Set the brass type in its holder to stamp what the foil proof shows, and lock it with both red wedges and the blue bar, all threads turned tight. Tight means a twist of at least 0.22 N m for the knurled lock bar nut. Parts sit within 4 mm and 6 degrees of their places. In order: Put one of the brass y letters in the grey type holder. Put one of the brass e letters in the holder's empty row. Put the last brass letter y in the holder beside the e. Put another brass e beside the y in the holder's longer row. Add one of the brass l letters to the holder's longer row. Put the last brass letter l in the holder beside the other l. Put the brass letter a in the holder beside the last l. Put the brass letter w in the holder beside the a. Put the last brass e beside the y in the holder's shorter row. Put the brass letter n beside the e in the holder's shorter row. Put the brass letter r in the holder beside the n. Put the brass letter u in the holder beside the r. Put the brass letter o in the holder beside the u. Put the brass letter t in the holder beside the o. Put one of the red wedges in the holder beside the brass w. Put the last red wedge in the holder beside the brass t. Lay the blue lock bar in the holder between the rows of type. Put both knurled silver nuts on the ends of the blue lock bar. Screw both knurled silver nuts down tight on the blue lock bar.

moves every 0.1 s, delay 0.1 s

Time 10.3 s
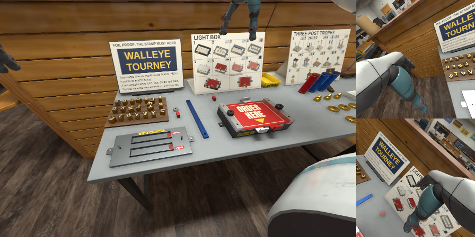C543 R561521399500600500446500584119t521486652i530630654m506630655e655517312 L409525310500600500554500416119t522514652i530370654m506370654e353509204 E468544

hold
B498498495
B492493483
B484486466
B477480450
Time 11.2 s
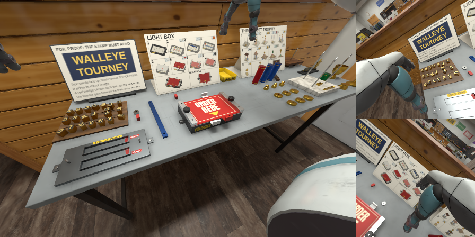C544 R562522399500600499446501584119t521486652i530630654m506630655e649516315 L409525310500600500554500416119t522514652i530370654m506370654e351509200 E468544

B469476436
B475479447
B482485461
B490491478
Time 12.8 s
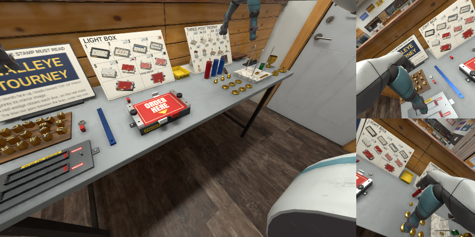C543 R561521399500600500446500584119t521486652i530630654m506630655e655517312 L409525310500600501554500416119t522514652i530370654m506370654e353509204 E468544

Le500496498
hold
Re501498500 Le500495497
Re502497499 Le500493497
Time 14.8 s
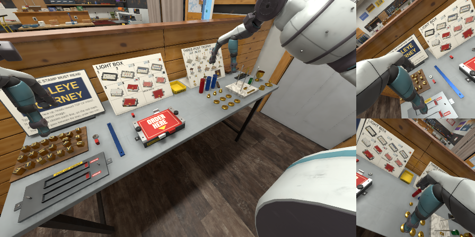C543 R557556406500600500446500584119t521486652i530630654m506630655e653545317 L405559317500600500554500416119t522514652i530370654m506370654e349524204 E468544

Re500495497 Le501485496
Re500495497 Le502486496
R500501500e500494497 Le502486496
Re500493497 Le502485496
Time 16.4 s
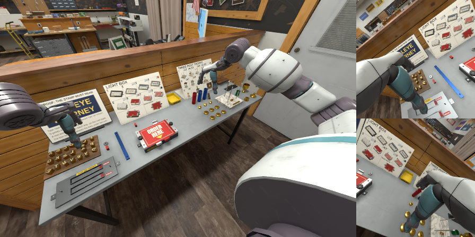C543 R547594421500600499446501584119t521486652i530630654m506630655e643571326 L395598333500600500554500416119t522514652i530370654m506370654e345537214 E468544

R500498500e499497497 L500498501e504491497
Re499497498 Le504492497
L500499499
R500498500
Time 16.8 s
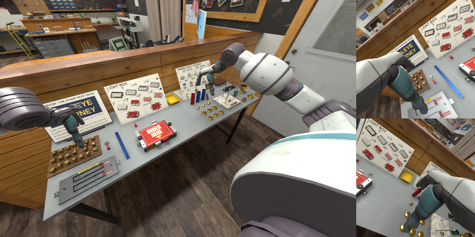C543 R545599425500600499446501584119t521486652i530630654m506630655e640574328 L393602337500600500554500416119t522514652i530370654m506370654e344538217 E468544

R500498500e499499500 L500498500e501496498
hold
hold
hold
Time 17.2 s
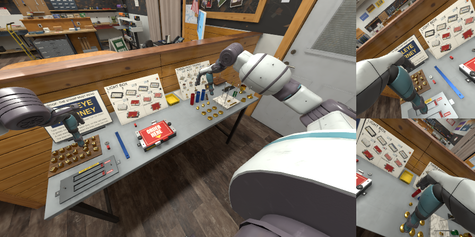C543 R544599426500600500446500584119t521486652i530630654m506630655e639575329 L392602338500600501554501416119t522514652i530370654m506370654e344537217 E468544

L500499500
hold
R500499500 E507500
E529499
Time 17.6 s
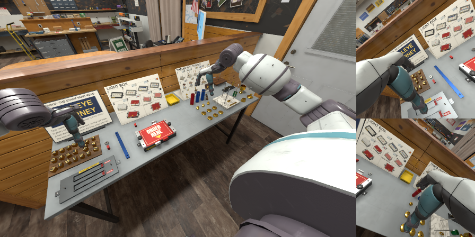C543 R544599426500600499446501584119t521486652i530630654m506630655e639575329 L392603338500600500554500416119t522514652i530370654m506370654e344537217 E468544

E561497
E594495
E616494
E619494
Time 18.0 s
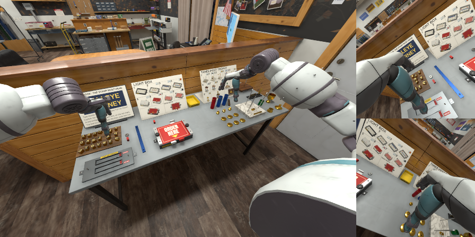C543 R591600409500600499469500595119t521486652i530630654m506630655e659575292 L422603361500600500531500405119t522514652i530370654m506370654e346538256 E482543

E602495
E569497
hold
hold
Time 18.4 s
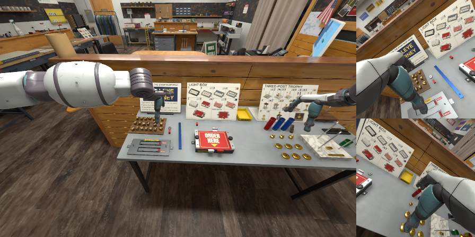C542 R654600360500600500508500600119t521486652i530630654m506630655e670575226 L479603383500600500491500400119t522514652i530370654m506370654e368538316 E505542

hold
hold
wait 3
Li499500500m500504500
Li497500500m500529496
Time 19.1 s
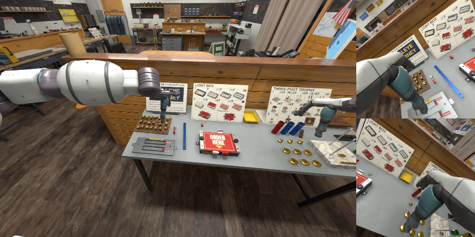C542 R658600355500600500512500599119t521486652i530630654m506630655e670575220 L484603383500600500488500401119t522514652i530370654m506370654e371538320 E507542

Li494500499m501561476
Li493500499m502564452
Lm502542448
Lm502517467
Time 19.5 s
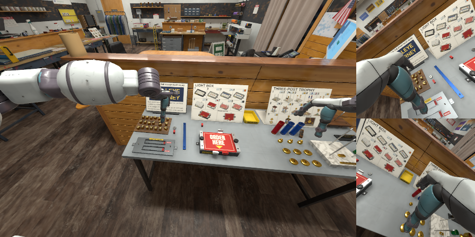C542 R658600355500600500512500599119t521486652i530630654m506630655e670575220 L484603383500600500488500401090t522514652i523371653m507437620e371538320 E507542

Lm501505488
Lm500502493
hold
hold
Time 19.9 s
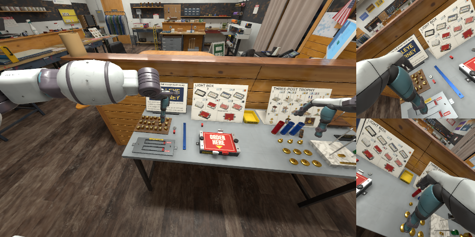C542 R658600355500600500512500599119t521486652i530630654m506630655e670575220 L484603383500600500488500401086t522514652i522371653m508445596e371538320 E507542

hold
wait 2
L494499501500497500500t500499500i500508502
L487499503500494500500t500495501i500512502
L476503505500490500500t500492501i500514501
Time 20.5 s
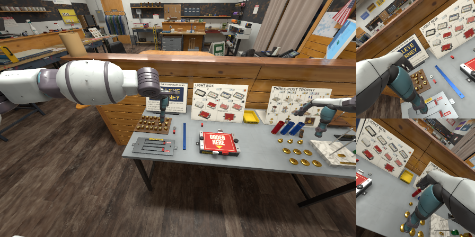C542 R658600355500600500512500599119t521486652i530630654m506630655e670575220 L482603384500600500491500400083t522513652i522375654m508445593e371538320 E507542

L468510506500487500500t500490501i500512500
L458517507500483500500t499490500i499510500e485507486
L453522509500480500500t499490500i499510500e485507486
L451524510500479500500t500489500i500511500e486509486
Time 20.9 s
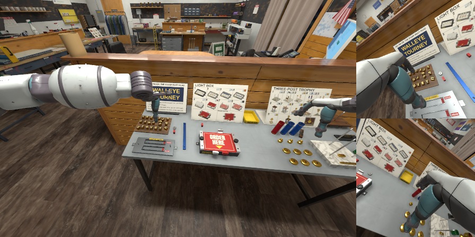C542 R658600355500600500512500599119t521486652i530630654m506630655e670575220 L466609387501600500515500401060t521499653i521392654m508445593e364541314 E507542

L453527509500480501500t500489500i500511500e488511487
L454527509500480501500t500489500i500511500e490510488
L456527508500481501500t500489500i500511500e492510490
L463525506500484501500t500489500i501511500e493509493
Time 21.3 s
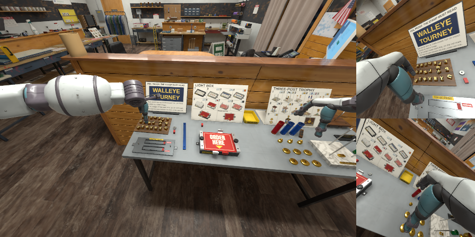C542 R658600356500600500512500599119t521486652i530630654m506630655e670576221 L449619390501600500539500408043t521488653i521404654m508445593e360544310 E507542

L471522505500488501500t500489500i501511500
L480517504500491501500t500490500i500504500
L487512503500494501500t500490500i500504500
L494508502t500490500i500503500
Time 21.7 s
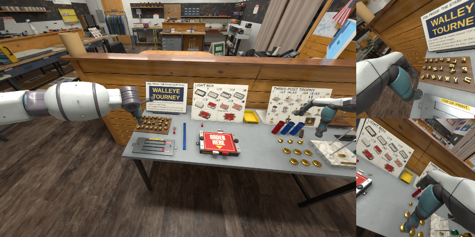C542 R658599355500600500512500599119t521486652i530630654m506630655e670575220 L438627392500600500554500416025t521475653i522414655m508445593e358547307 E507542

L497505501500499500500t501495499i501509499m500500498
Lt500501500i500501500m501500500
L500502500t500500501i500500501
Lt500496499i500503499m500500501
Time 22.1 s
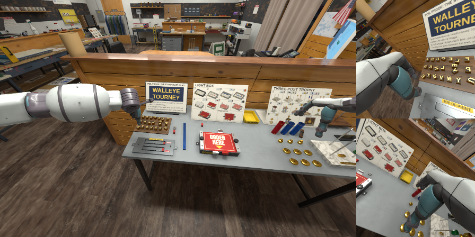C542 R658600355500600500512500599119t521486652i530630654m506630655e670575220 L437628392500600500555499417017t521470653i523419654m509446592e358548306 E507542

Lt502482496i503517495m500500497
Lt500498500i500499500m499500500
hold
Lm500500502
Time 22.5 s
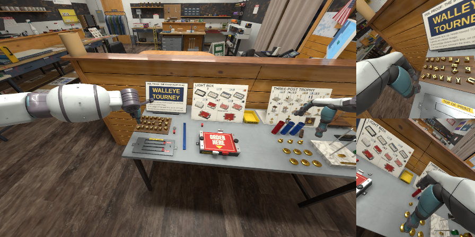C542 R658600355500600500512500599119t521486652i530630654m506630655e670575220 L437629392500600500555500417006t522461652i524425653m508446592e358549307 E507542

L504499502500503500500
L510500505500506500500
L517505509500511500500
L523512512500515500500
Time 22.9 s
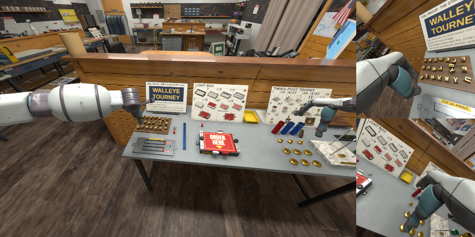C542 R658599355500600500512500599119t521486652i530630654m506630655e670575220 L439629393500600500550500414015t521466653i523418655m509446593e358549307 E507542

L529520514501519500500e512504512
L533525516501522500500
L533527517501522499500
L532529516500522499500
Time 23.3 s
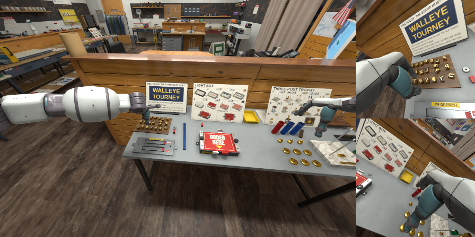C542 R658600356500600500512500599119t521486652i530630654m506630655e670575221 L451637400499600500525500403015t521466653i523418655m509445593e363551313 E507542

L531529515500521499500
L529528514501519499500e517509514
L524526512501516499500
L518522509501512499500
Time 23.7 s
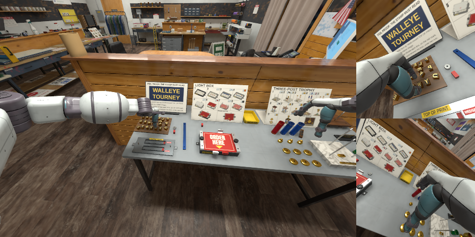C542 R658600356500600500512500599119t521486652i530630654m506630655e670575221 L463649406499600499497499400015t521466653i523418655m509445593e371555319 E507542

L512518506501508499500
L507514503501505499500
L503509501
L500506500500501499500
